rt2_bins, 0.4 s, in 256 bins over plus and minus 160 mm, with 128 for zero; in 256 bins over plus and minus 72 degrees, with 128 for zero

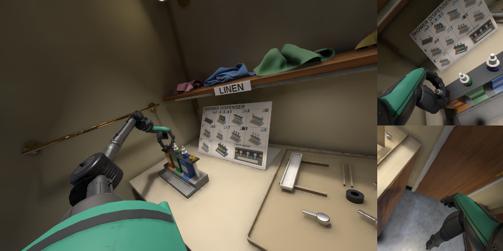R 448 -217 94, 0 0 -100, 100 1 0, 96, tips 15 -12 123, 21 106 124, 4 106 125, -13 107 122, -28 104 102. L 290 807 159, 1 -1 -100, -96 -26 -1, 27, tips 16 -24 124, 24 -66 125, 7 -67 125, -10 -42 56, -22 -41 51. Base. Head 67 9. Camera 177 86 438, 32 91 -27, 88 -39 -27

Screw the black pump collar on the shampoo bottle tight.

0 128 128 128 128 128 128 0 128 128 128 128 128 128 128 128 128 128 128 128 128 128 128 127 128 127 127 130 180 167 128 134 129 128 123 129 128 124 129 128 128 128 128 128 128 128 128 128 128 128
